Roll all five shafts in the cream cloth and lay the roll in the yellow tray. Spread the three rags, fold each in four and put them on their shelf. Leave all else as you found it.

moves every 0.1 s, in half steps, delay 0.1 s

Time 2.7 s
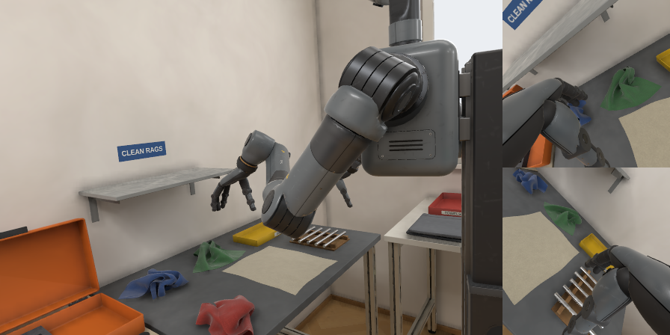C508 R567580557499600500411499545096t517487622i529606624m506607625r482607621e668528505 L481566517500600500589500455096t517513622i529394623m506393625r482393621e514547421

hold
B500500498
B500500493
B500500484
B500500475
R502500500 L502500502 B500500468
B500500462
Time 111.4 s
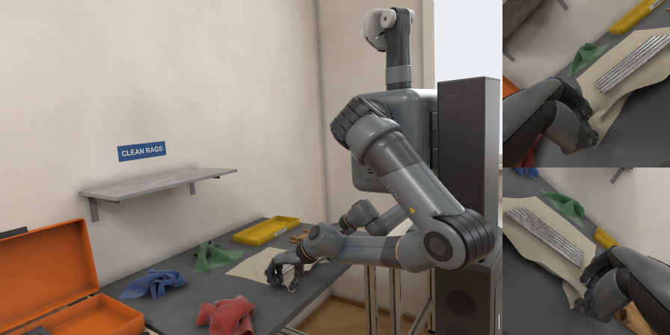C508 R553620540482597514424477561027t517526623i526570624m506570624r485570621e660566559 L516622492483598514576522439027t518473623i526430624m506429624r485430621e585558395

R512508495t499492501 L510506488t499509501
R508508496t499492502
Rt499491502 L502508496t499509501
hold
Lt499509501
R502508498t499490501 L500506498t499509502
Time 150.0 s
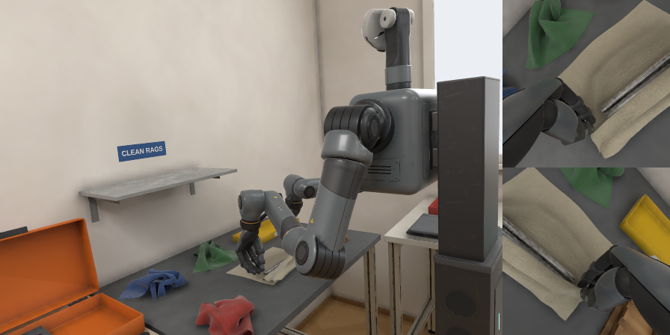C508 R532615555539588473427548549000t515546620i524556624m506557625r487551621e621561575 L497617512536588468566452442000t515458623i524448625m506449625r487449621e531577431

hold
hold
hold
hold
hold
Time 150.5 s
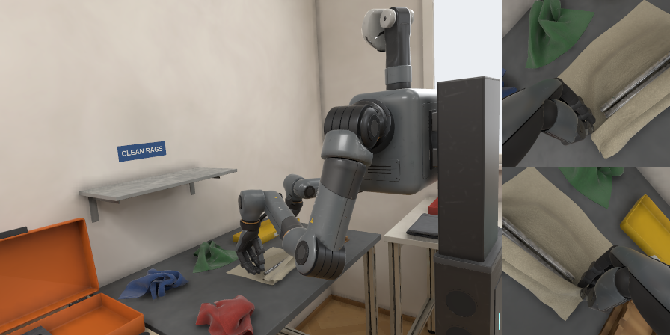C508 R532615555539588473427548549000t515546620i524556624m506557625r487551621e621561575 L497617512536588468566452442000t515458623i524448625m506449625r487449621e531577431

Li500500499
Li500500499
Li500500501
Li500500501
Lt500498499i500501499
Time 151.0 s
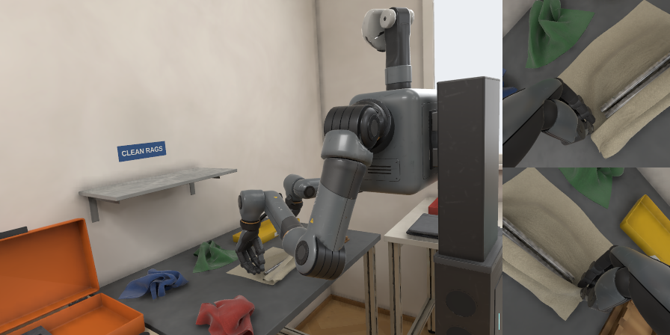C508 R532615555539588473427548549000t515546620i524556624m506557625r487551621e621561575 L497617512536588468566452442000t516458622i524446626m506449625r487449621e531577431

hold
Li500500499
hold
hold
hold
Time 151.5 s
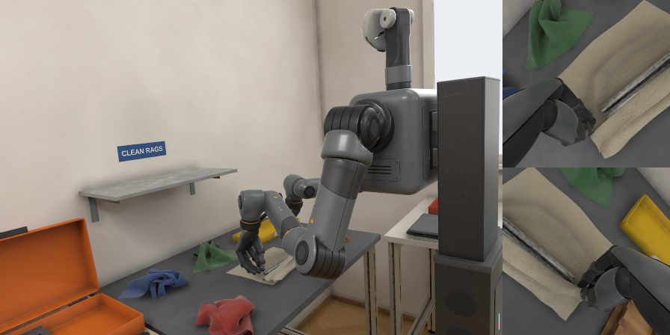C508 R532615555539588473427548549000t515546620i524556624m506557625r487551621e621561575 L497617512536588468566452442000t515459623i524450625m506449625r487449621e531577431

Lt500497499
hold
Li500498500
Li500498500
Li500498500
